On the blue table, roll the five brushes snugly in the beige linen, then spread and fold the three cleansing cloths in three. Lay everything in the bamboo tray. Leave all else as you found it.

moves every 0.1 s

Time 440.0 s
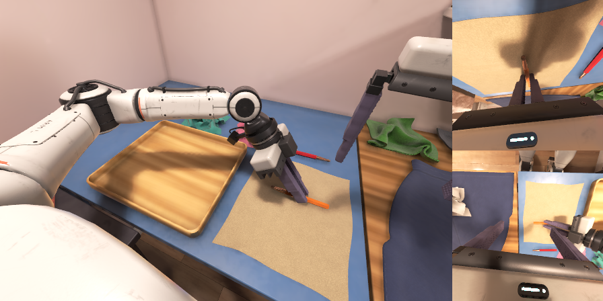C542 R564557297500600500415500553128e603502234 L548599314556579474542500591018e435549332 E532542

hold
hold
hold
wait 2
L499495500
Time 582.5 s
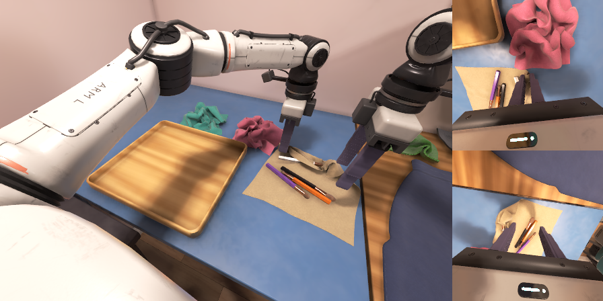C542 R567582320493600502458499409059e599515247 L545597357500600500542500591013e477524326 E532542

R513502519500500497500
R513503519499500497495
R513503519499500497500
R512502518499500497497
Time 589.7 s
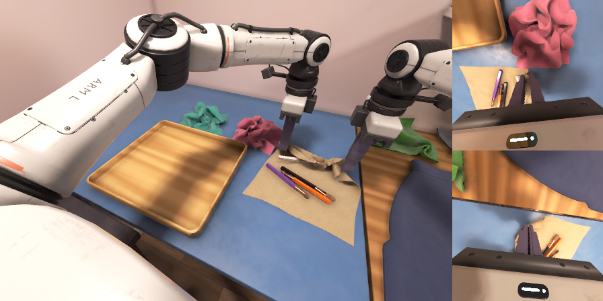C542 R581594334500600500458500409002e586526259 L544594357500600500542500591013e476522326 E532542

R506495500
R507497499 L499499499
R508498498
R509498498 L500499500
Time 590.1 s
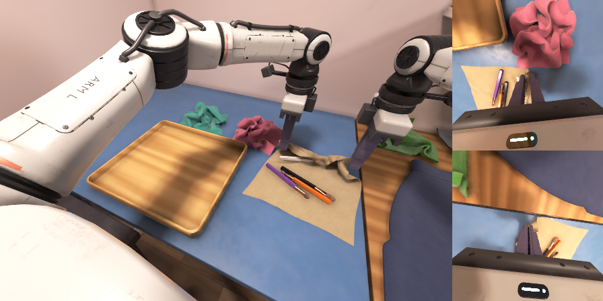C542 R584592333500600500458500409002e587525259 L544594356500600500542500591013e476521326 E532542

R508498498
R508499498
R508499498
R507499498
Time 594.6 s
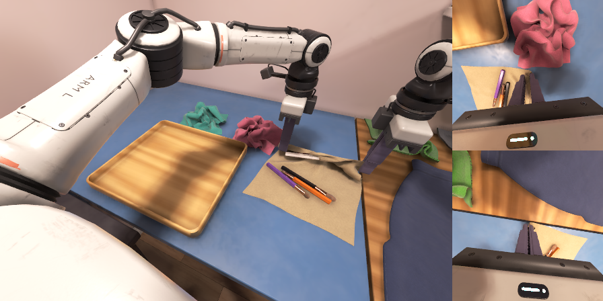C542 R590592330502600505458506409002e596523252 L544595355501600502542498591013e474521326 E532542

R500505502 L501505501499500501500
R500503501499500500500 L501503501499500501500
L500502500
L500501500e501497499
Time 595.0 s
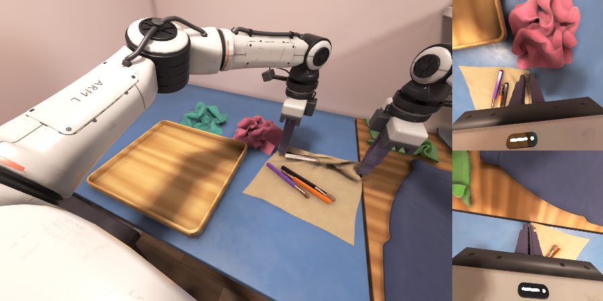C542 R590594331502600504458505409002e595524253 L544596356500600500542500591013e476523326 E532542

hold
hold
hold
hold
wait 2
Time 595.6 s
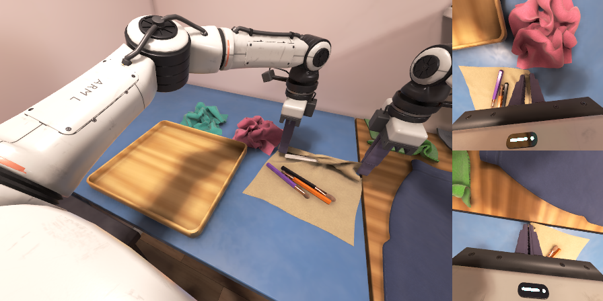C542 R590594331502600504458505409002e595524253 L544597356500600500542500591013e476522326 E532542

hold
L500500500500500500521
hold
hold
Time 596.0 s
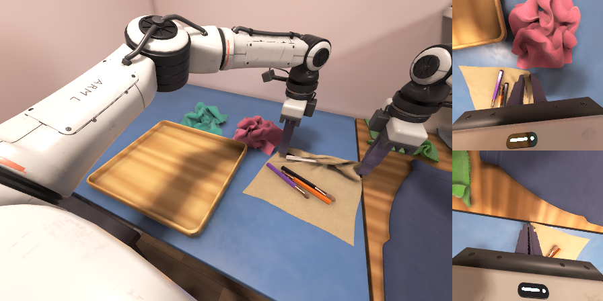C542 R590594331502600504458505409002e595524253 L544597356500600500542500591030e476522326 E532542

hold
hold
hold
hold
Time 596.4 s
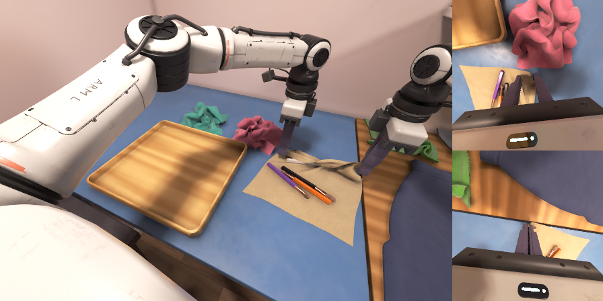C542 R590594331502600504458505409002e595524253 L544597356500600500542500591034e476522326 E532542

hold
L500498499
L501494499500500500503
L501490499
L501488498500500500504
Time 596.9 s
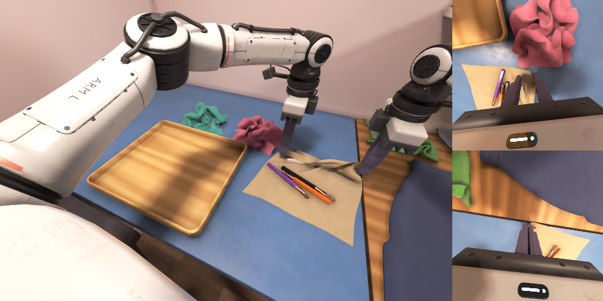C542 R590594331502600504458505409002e595524253 L545594356500600500542500591038e476521325 E532542

L501487497
L501486497
L501486497
L501487498
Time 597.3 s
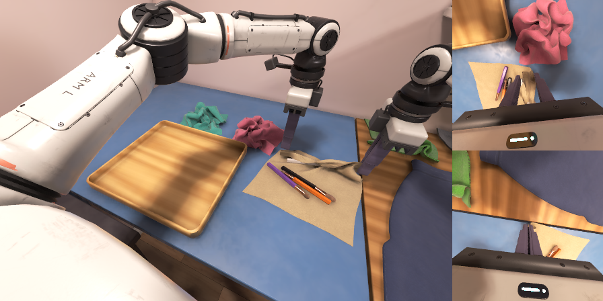C542 R590594331502600504458505409002e595524253 L545588354500600500542500591038e476519325 E532542

L501490499
L501493499
hold
L500499500
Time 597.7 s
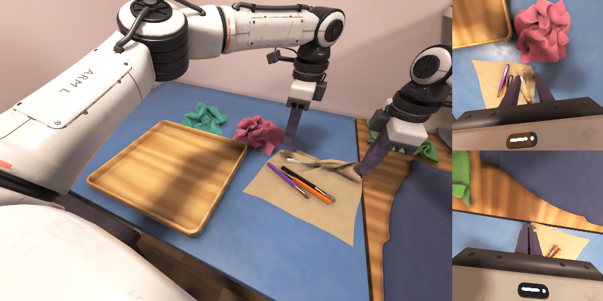C542 R590594331502600504458505409002e595524253 L546585354500600500542500591038e476518324 E532542

hold
hold
L499502500
L498504500500500500503
L498506500
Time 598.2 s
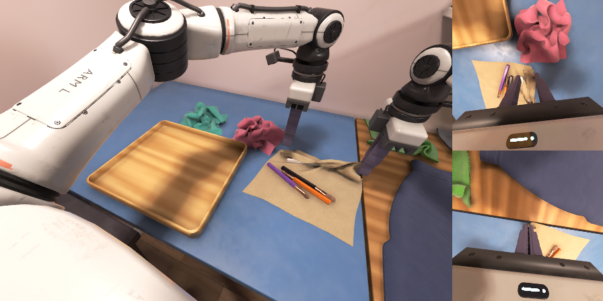C542 R590594331502600504458505409002e595524253 L545586354500600500542500591038e476518324 E532542

L497508500
L497509500
L496510500e497501502
L496510500e496499501
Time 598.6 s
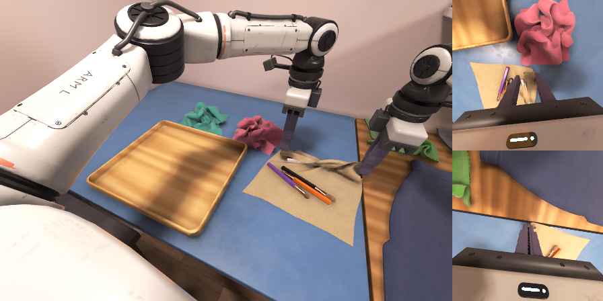C542 R590594331502600504458505409002e595524253 L544590354500600500542500591041e474519325 E532542

L497510501
L497510500
L498510500
L499510500
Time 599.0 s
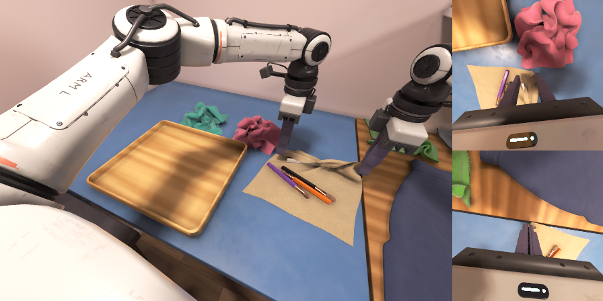C542 R590594331502600504458505409002e595524253 L542594354500600500542500591041e473520326 E532542

L499511500
L499510500
L500509500
L500507500
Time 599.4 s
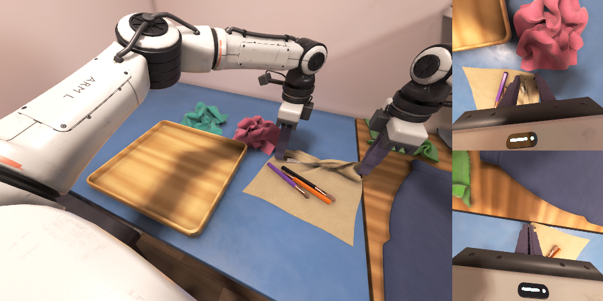C542 R590594331502600504458505409002e595524253 L542598354500600500542500591041e473522327 E532542

L500505500
hold
hold
hold
hold
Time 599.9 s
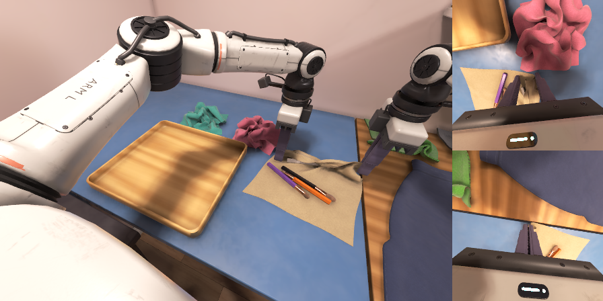C542 R590594331502600504458505409002e595524253 L542600354500600500542500591041e473523327 E532542

hold
L500500500500500500495
hold
hold
L500500500500500500495
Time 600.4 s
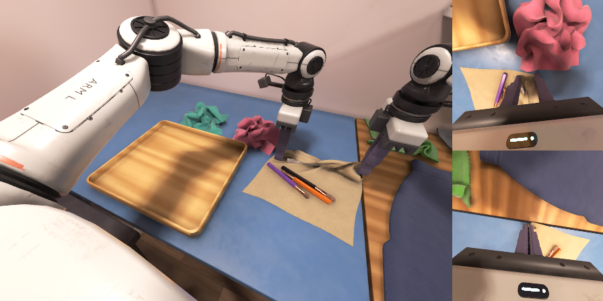C542 R590594331502600504458505409002e595524253 L542600354500600500542500591031e473523327 E532542

hold
L500500500500500500495
hold
L500500500500500500495
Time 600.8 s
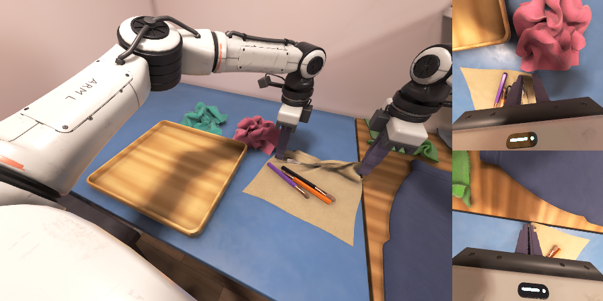C542 R590594331502600504458505409002e595524253 L542600354500600500542500591021e473523327 E532542

hold
L500500500500500500495
hold
L500500500500500500495
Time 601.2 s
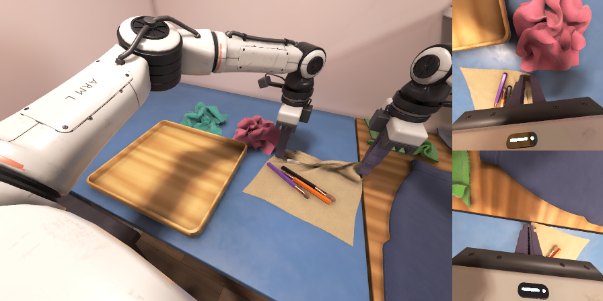C542 R590594331502600504458505409002e595524253 L542600354500600500542500591011e473523327 E532542

hold
L500500500500500500497
hold
L500500500500500500497
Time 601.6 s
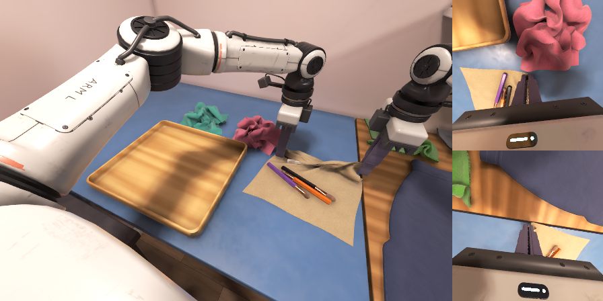C542 R590594331502600504458505409002e595524253 L542600354500600500542500591002e473523327 E532542

hold
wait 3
L500500500500500500505
L501499500
L501498500
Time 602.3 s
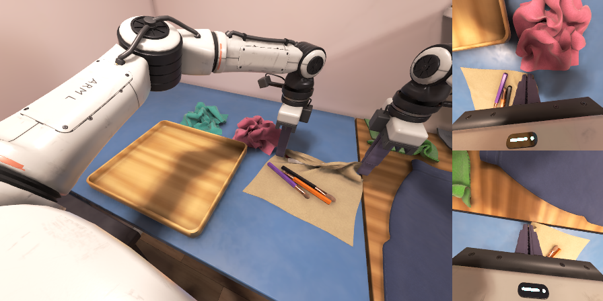C542 R590594331502600504458505409002e595524253 L542600354500600500542500591002e473523327 E532542

L502495500501500500500
L503493500502500499500
L503492500
L503491501501500499500
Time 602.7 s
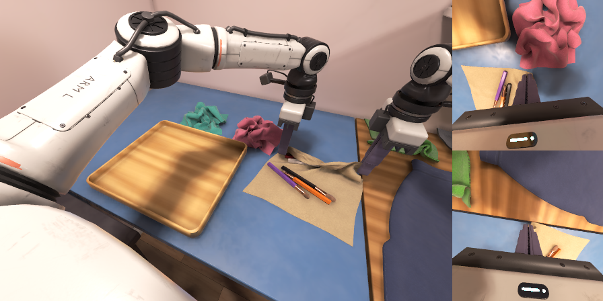C542 R590594331502600504458505409002e595524253 L543597354501600502542498591002e473521327 E532542

L504490502502500499500
R500500501501500500500 L504491502
L505493503502500499500
R501500502502500499500 L506496505502500499500
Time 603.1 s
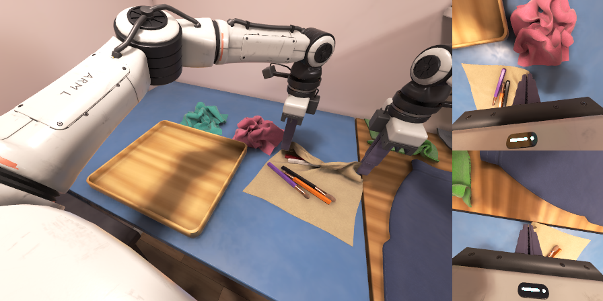C542 R590594331502600505458506409002e595524253 L545593355502600505542495591002e473520326 E532542

R501500503 L506497507502500499500
R501500503502500499500 L506499508
R500500504503500499500 L506500509502500499500
R501500504503500499500 L507500509
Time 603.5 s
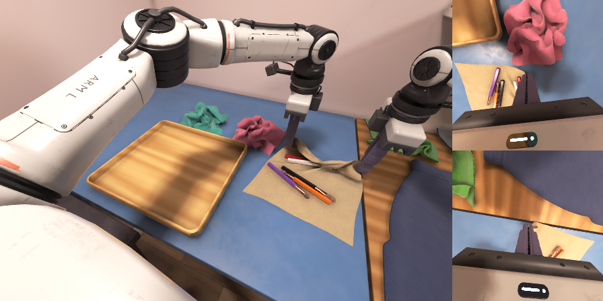C542 R590594333504600509458510410002e596523252 L548592358503600507542492590002e476521325 E532542

R501500503503500499500 L507500509502500499500
R502501504502500499500e500496498 L506501509502500499500e508500497
R502501504502500499500 L506502509502500499500
R501501504502500499500 L506504509502500499500
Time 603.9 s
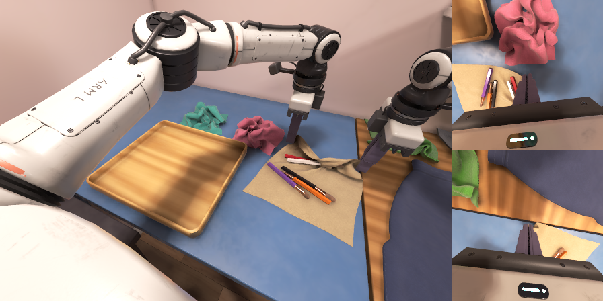C542 R591594334505599512459514410002e597522252 L551593362504599509542490590002e480522324 E532542

R501502503502500499500 L505506508502500499500
R501502503 L505506507503500499500
R502502503501500499500 L505506507503500499500
R502503503501500499500 L504506507
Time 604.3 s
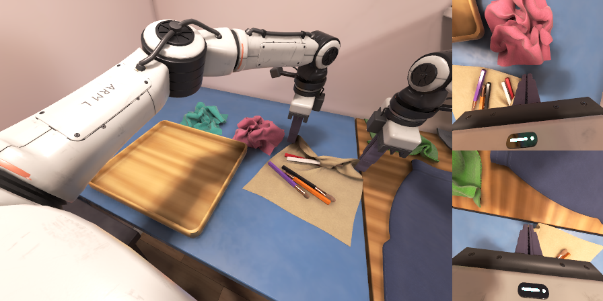C542 R591595336507599515459516410002e597523252 L553595366506599513542486590002e482524323 E532542

R501503502501500499500 L504505506501500499500
L503504503
R500500501501500500500 L502502502
L501501501501500500500
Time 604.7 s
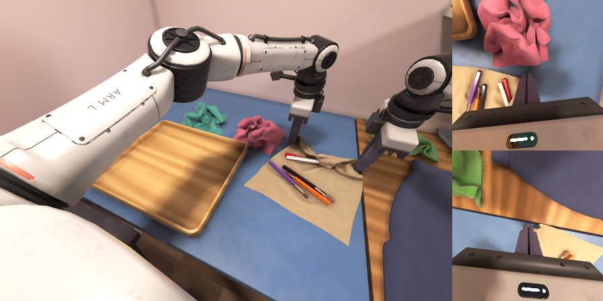C542 R592596336508598516459517411002e597523252 L554597367507599514542485590002e484526323 E532542

hold
R500500500
hold
L500500500500500500528
hold
